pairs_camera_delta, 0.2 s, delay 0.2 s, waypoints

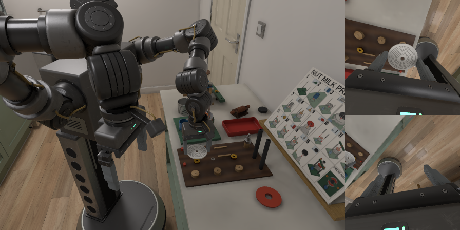R -94 105 505, 2 83 56, -37 53 -76, 110. L 93 132 889, 2 83 56, -99 10 -10, 77. Base. Camera 768, -2 -83 -56

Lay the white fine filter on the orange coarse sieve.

R: position x=+0 y=+0 z=+0 | L: position x=-1 y=-15 z=-9 rotation rx=+0.3 ry=+0.1 rz=+0.6 grip=-4 | base forward=+0 left=+0 turn_left=+0.0
